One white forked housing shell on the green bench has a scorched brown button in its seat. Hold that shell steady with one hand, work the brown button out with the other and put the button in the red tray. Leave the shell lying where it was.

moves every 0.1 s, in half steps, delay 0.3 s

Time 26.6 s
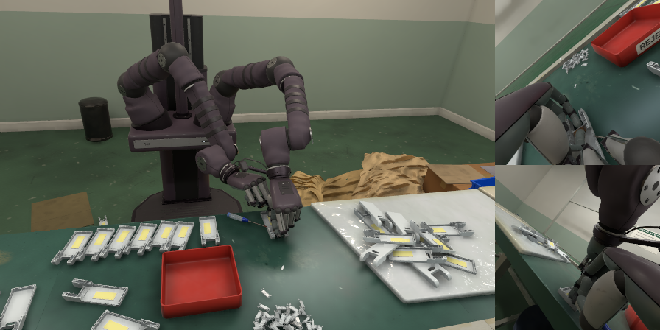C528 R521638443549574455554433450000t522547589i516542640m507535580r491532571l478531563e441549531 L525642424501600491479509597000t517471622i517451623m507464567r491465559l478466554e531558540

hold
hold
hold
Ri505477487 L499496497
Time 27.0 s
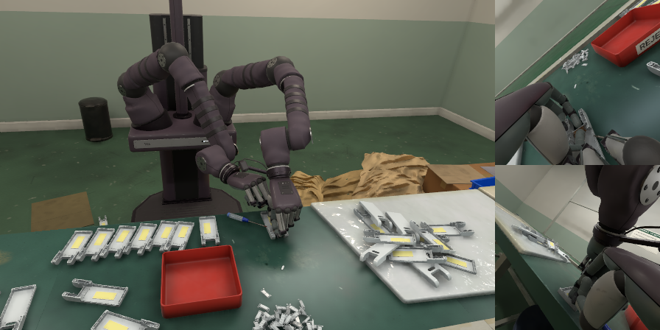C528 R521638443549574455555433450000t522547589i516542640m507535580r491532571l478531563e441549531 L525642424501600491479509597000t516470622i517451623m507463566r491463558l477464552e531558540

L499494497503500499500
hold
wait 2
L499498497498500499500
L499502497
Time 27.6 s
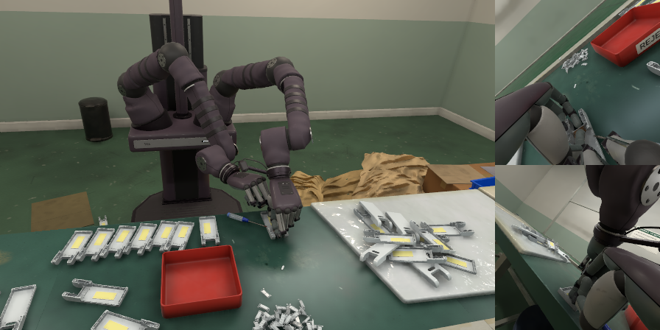C528 R521638443549574455554433450000t522547589i516542640m507535580r491532571l478531563e441549531 L525642424502600492479508597000t517471622i517451623m507463566r491463558l477464552e531559539

Ri505477487 L501504498496500498500t500494497
L501508498
L500506500
hold
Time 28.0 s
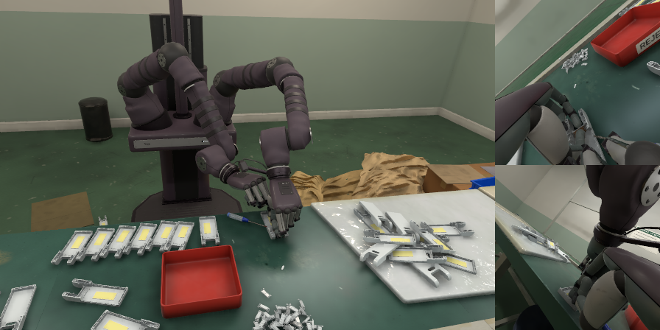C528 R520638443549574455555433450000t522547589i516543641m507535580r491532571l478531563e441549531 L525642424502600492479509597000t517471622i517451623m507463566r491463558l477464552e531559539

hold
L498502499
L498498499
L500494500
L500492500
hold
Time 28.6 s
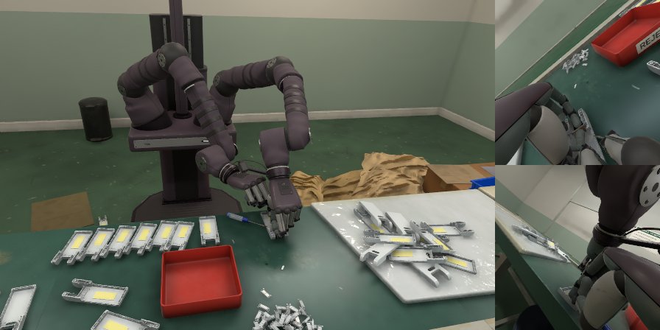C528 R520638443550574455555433450000t522547589i516543641m507535580r491532571l478531563e441549531 L525642424502600491479510597000t517471622i517451622m507463566r491463558l477464552e531558539

L499492497
hold
Lt501494498i501505498
hold
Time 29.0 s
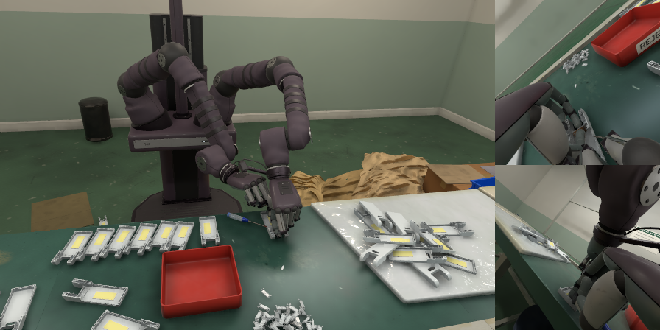C528 R520638443549574455555433450000t522547589i516543641m507535580r491532571l478531563e441549531 L525641424502600490479510597000t516469621i518453622m507463566r491463558l477464552e531558540

hold
hold
L499498502
L499496502
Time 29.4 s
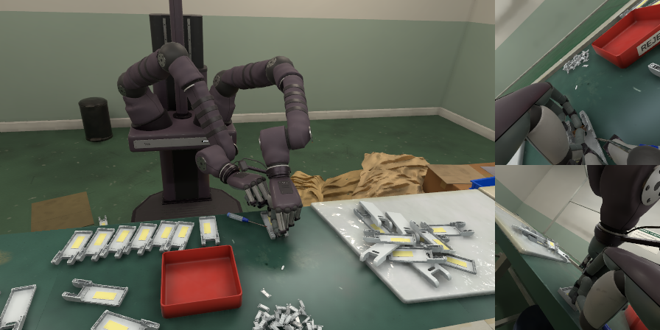C528 R520638443549574455555433450000t522547589i516543641m507535580r491532571l478531563e441549531 L525641424502600491479510597000t517469622i518453622m507463566r491463558l477464552e530558539

L499494502
L499494502
L499492502
L499488502
L497486501
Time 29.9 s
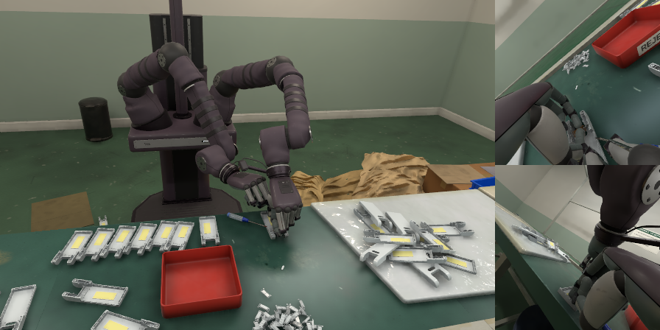C528 R520638443549574455555433450000t522547589i516543641m507535580r491532571l478531563e441549531 L525640424502600491479510597000t517469622i518453622m507463566r491463558l477464552e531558540

L497486501
L497490501
hold
hold
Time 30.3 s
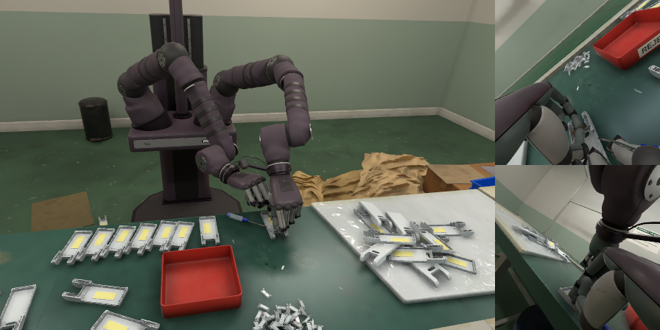C528 R520638443549574455555433450000t522547589i516543641m507535580r491532571l478531563e441549531 L525639424502600491479510597000t517469622i518453622m507463566r491463558l477464552e531557540

hold
R493532506 L500498500
R494526504 L500496500
R495522502
R495518502 L497494501
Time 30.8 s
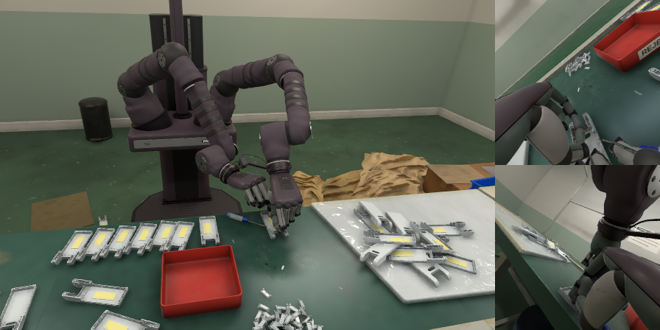C528 R520638443549574455555433450000t522547589i516542641m507535580r491532571l478531563e441549531 L525638424502600491479510597000t517469622i518453622m507463566r491463558l477464552e531556540

R495514502 L497490501
R495510502 L497486501
R494508504 L497486501
R496508505i503487492 L499484502
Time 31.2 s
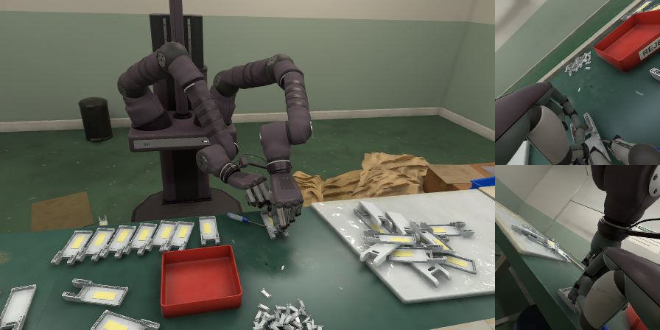C528 R521638442549575456555434449000t522547589i516538639m507535580r491532571l478531563e441548531 L526637424502600491479510597000t517469622i518453622m507463566r491463558l477464552e531556541

R496504505i502491494 L499482502
R496500505i502493495 L497480501
R496492505i502494496 L497478501
R496482503i501497498 L497474501t501493497i501504499
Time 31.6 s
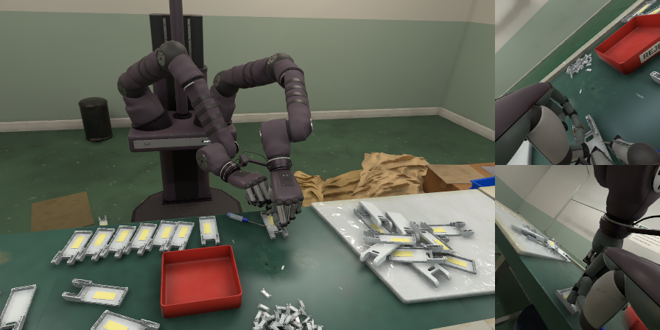C528 R521637442548576456556435448000t522547589i518530635m507535580r491532571l478531563e441548531 L526635424502600491479510597000t517469622i518453622m507463566r491463558l477464552e531555541

R497470501i499503502 L496470503
R499464502i497512507 L498470504
R499474502i497515508 L496478503t500493497i500506497
Ri498510505 L499488502
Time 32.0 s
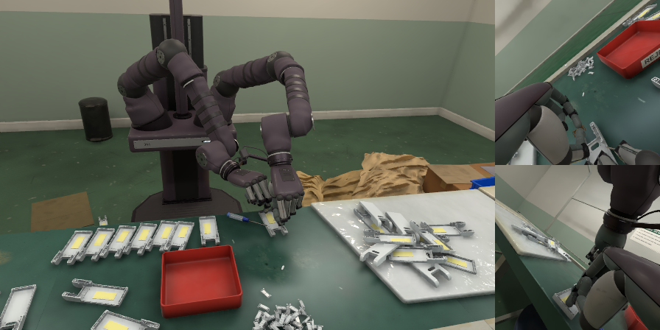C528 R520635443547577457556436448000t522546589i519526632m507535580r491532571l478531563e440545532 L525631424502600491479510597000t517468621i518453623m507463566r491463558l477464552e531553542

Ri499505502
Ri499503502
R497498501 L497498501
hold
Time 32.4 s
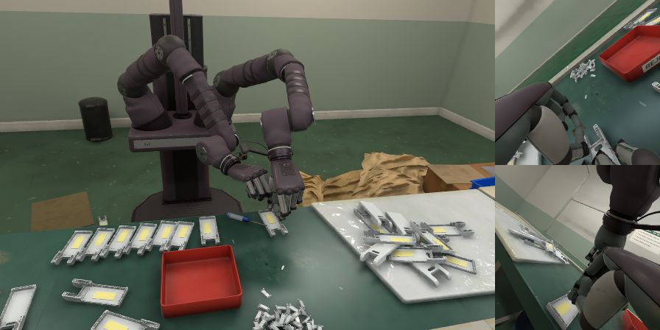C528 R520632443547577457556436448000t522546589i516540639m507535580r491532571l478531563e439544533 L526628424502600491479510597000t517467621i517453623m507463566r491463558l477464552e531552543

hold
R496498503
hold
R496496503 L496498500
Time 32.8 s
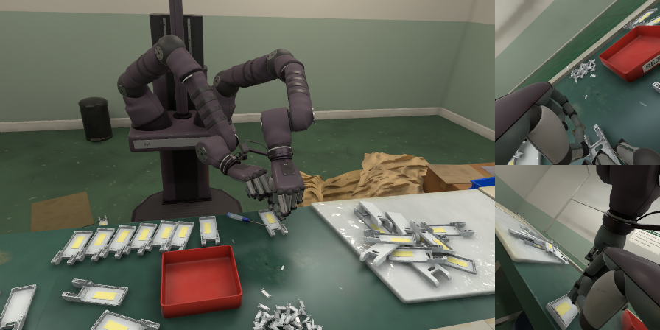C528 R520632443547577457556436448000t522546589i515542641m507535580r491532571l478531563e439543533 L525628424502600491479510597000t517467621i517453623m507463566r491463558l477464552e531552542

hold
R497498501
L498498504
hold
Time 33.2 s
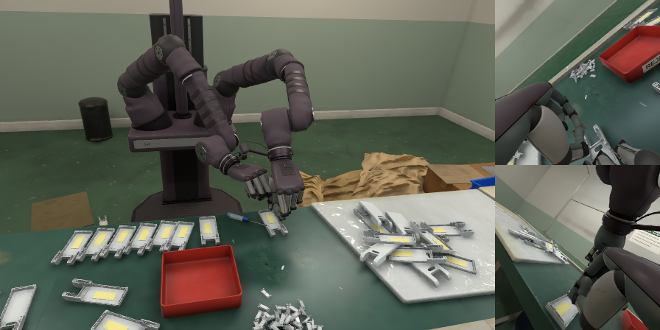C528 R520631443547577457556436448000t522546589i515542641m507535580r491532571l478531563e439543533 L525628424502600491479510597000t517467621i517453623m507463566r491463558l477464552e531553542

R494496504 L499496502
R489494508498502499500 L497490501
R482488516498504499500 L497484501497500501500
R475484521498506499500 L496478498496500500500
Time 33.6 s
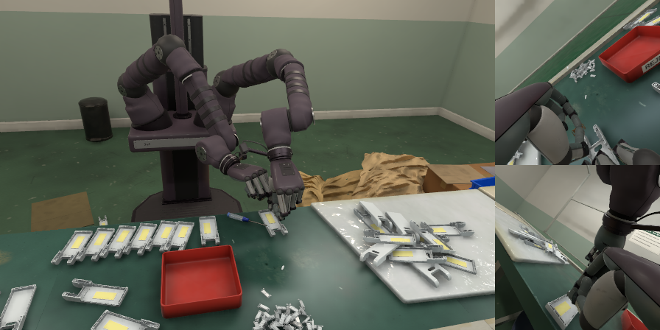C528 R520632443547577457556436448000t522546589i515542641m507535580r491532571l478531563e439543533 L525628424502600491479510597000t517467621i518453623m507463566r491463558l477464552e531552542

R466480526496508498500 L496476498
R459478527496508498500 L494476495495500497500
R453478524496508498500 L491476491492500498500
R451476523499508497500 L488478488490500498500
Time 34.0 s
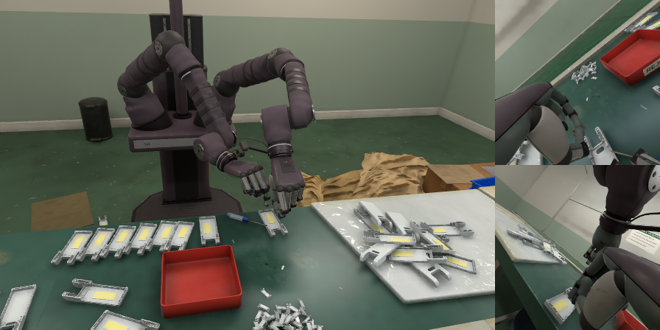C528 R516629446546576454554435447000t522546589i515542641m507535580r491532571l478531563e438539535 L525625423502599489479511597000t517467621i517453623m507463566r491463558l477464552e531551543

R450476523498508499500 L488478483488500497500
R446478521496508498500 L484480482486500496500
R442476519496508498500 L482482478486500498500
R439476517497510496500e481470517 L476484475486500498500
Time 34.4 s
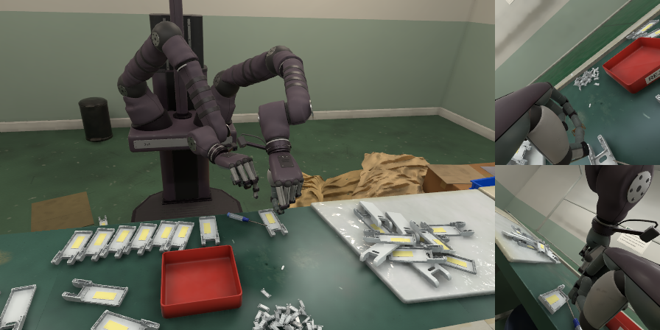C528 R508625450545574451551433445000t522546589i515542641m507535580r491532571l478531563e435532539 L524621421504599484479517596000t517467621i518453623m507463566r491463558l477464552e529549543

R435476516499510497500 L475486473484500497500
R431476514498508499500 L470486470482500496500
R429474511496508498500 L469486468482500496500
R425476509496508498500 L463488465482500496500
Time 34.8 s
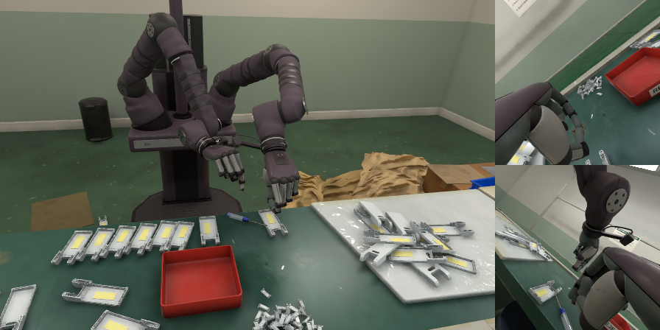C528 R497621453543573447547431444000t522546589i515542641m507535580r491532571l478531563e431526542 L520618416505597475480526594000t517467621i517453623m507463566r491463558l477464552e526548542

R423476508496510498500 L462490462484500497500e453498473
R420474506496510498500 L461492462485500495500t500495498i501507496
R416474505496508498500 L458494458485500495500
R412474503496508498500 L456496457482500496500
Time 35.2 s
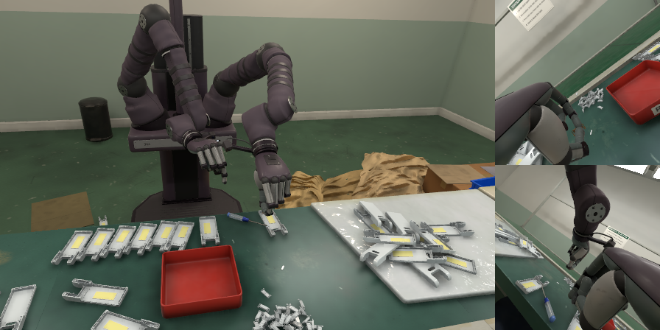C528 R484617454541571443543430443000t522546589i515542641m507535580r491532571l478531563e424521544 L515617409507593465480536591000t517467621i518453623m507463566r491463558l477464552e520547538

R410474499499508497500 L452500455484500497500
R410474499499508497500 L452500455484502497500
R404474497498508499500e449478509 L451504455486502496500
R402474498496510498500 L451508455486500496500
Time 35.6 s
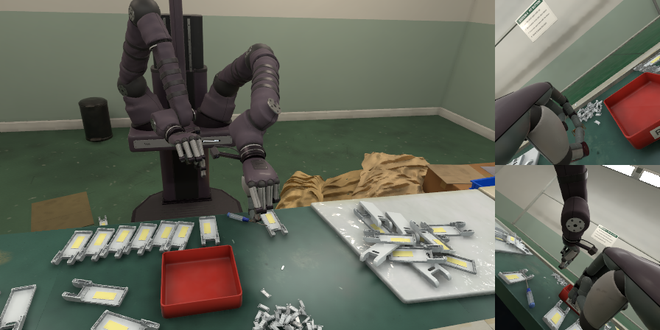C528 R468612454539570439539428442000t522546589i515542641m507535580r491532571l478531563e415515545 L507616400509589456481545587000t517467621i518454623m507463566r491463558l477464552e510548533

R398472496496510498500 L452510457488500497500
R395472492496510498500 L453514458488500497500
R392472491496508498500 L457520460490500498500
R391472488496508498500 L457526460492500498500
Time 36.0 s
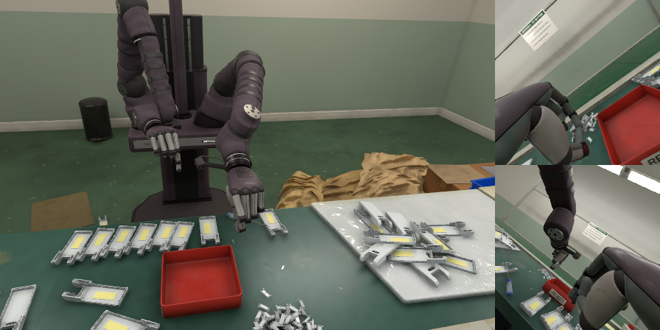C528 R451608453536568436535427441000t522546589i515542641m507535580r491532571l478531563e405511547 L499617391510586449483552584000t517467621i518454623m507463566r491463558l477464552e500554527

R387472486497508496500 L460530463
R383472486497508496500 L463536467
R383472485497508496500e433492515 L471542473
R386474484498508499500e441494517 L477548478500502500500
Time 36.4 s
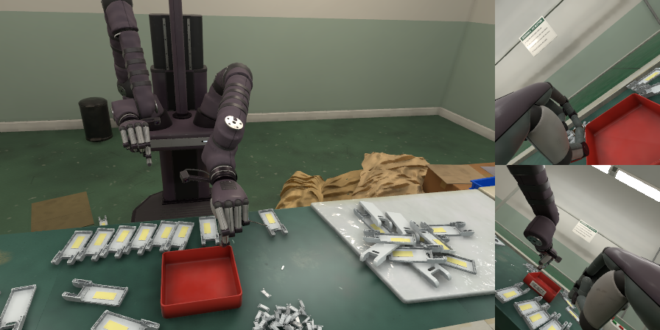C528 R431603451533566433531425441000t522546589i515542641m507535580r491532571l478531563e392508549 L491622384511583445484556581000t517467621i518454623m507463566r491463558l477464552e493565522

R397474484498508499500 L483548485502502501500
R409478486498506499500 L489544490504500502500
R427482490498506499500 L495538496504500502500
R444486491498504499500 L500530500504500502500
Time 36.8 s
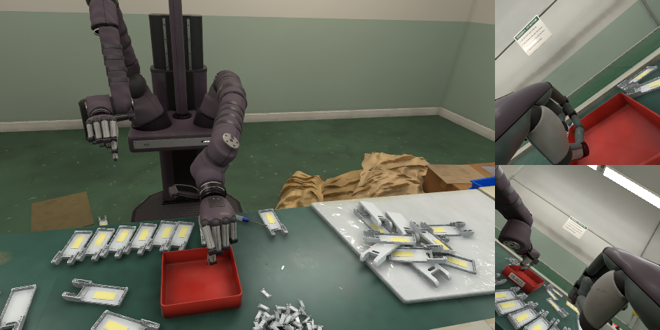C528 R410598448531565431527424441000t522546589i515542641m507535580r491532571l478531563e380507552 L486630379511584446484555582000t517467621i518454623m507463566r491463558l477464552e489580519

R462490495 L502520501
hold
hold
L500500504
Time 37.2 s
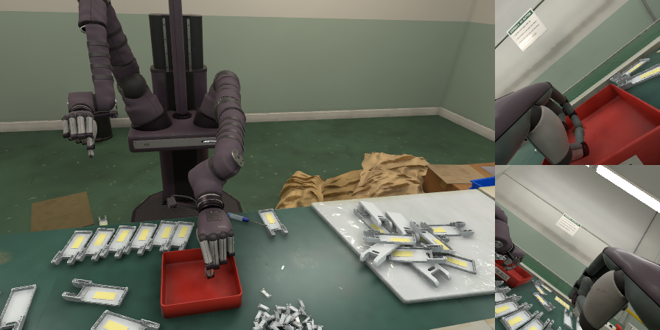C528 R399596446529564429525424441000t522546589i515542641m507535580r491532571l478531563e374507554 L485636378510585448483553583000t517467621i518454623m507463566r491463558l477464552e486590518

hold
L500498504i502507495
hold
hold
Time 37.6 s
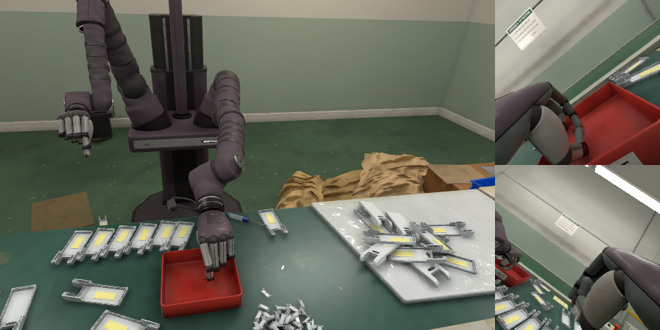C528 R398596446529564429525423441000t522546589i515542641m507535580r491532571l478531563e374507554 L485637378510585448483553583000t517467621i518454623m507463566r491463558l477464552e486592518

hold
R504496502
hold
hold
